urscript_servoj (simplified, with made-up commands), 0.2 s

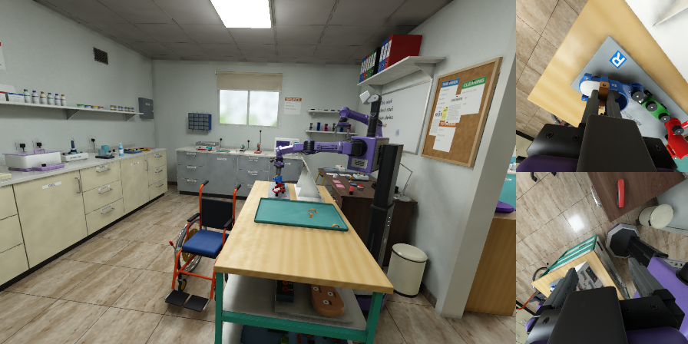R joints 156 52 64 112 90 128 -100, 360 -200 460, 0 0 -100, -94 -35 0, 94. L joints 89 33 74 50 -53 -91 -67, 651 311 100, 0 0 -100, -94 35 0, 15. Torso joints 823. Base. Camera -486 1751 523, 68 -70 -22, -71 -70 5
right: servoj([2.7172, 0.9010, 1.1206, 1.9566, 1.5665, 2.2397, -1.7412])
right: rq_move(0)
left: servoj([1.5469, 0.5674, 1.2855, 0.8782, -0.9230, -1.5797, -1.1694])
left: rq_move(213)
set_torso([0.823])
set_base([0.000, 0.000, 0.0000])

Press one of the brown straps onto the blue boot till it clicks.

right: servoj([2.7141, 0.8971, 1.1199, 1.9520, 1.5666, 2.2382, -1.7423])
left: servoj([1.5283, 0.5550, 1.2841, 0.8549, -0.9287, -1.5606, -1.1873])
left: rq_move(255)
set_base([0.000, 0.000, 0.0003])
